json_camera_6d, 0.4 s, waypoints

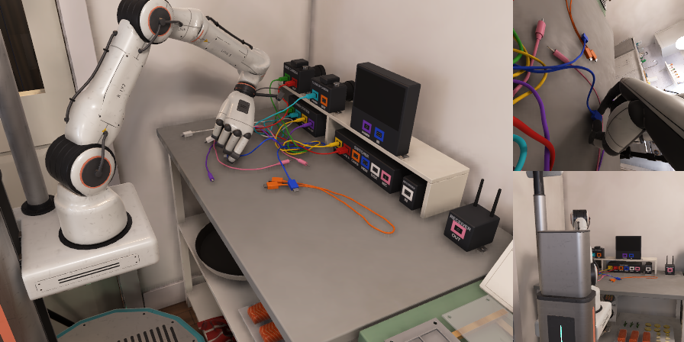R -86 -39 1332, -40 80 44, 4 50 -87, 5, tips 25 48 154, 25 85 156, 9 64 89, -14 61 79, -31 60 72. Base. Camera 1504, -1 -86 -51
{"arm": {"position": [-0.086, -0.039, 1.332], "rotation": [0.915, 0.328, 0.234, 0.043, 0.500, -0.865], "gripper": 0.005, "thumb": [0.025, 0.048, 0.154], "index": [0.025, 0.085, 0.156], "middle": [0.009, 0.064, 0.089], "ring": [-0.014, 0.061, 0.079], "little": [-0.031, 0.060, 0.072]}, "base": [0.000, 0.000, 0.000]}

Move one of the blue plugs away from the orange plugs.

{"arm": {"position": [-0.085, -0.034, 1.335], "rotation": [0.916, 0.324, 0.236, 0.043, 0.506, -0.861], "gripper": 0.000, "thumb": [0.025, 0.058, 0.151], "index": [0.027, 0.074, 0.151], "middle": [0.009, 0.064, 0.089], "ring": [-0.014, 0.061, 0.078], "little": [-0.030, 0.059, 0.073]}, "base": [0.000, 0.000, 0.000]}
